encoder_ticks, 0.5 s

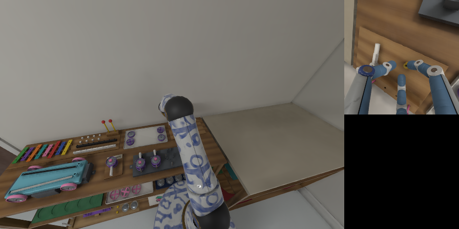R joints -12 41 -8 91 -24 56 -59, 561 -54 834, -4 -43 -90, 18 88 -43, 26, tips 0 -21 147, 18 11 147, -18 11 147. Torso joints 454. Base. Camera 22 132 1486, 73 -17 -66, -22 -98 0
1911,2512,1952,3082,1773,2685,1379,26,0,-21,147,18,11,147,-18,11,147,454,0,0,2048

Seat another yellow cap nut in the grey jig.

2080,2471,2048,3090,1952,2648,1250,26,0,-20,147,18,11,147,-18,11,147,454,0,0,2048
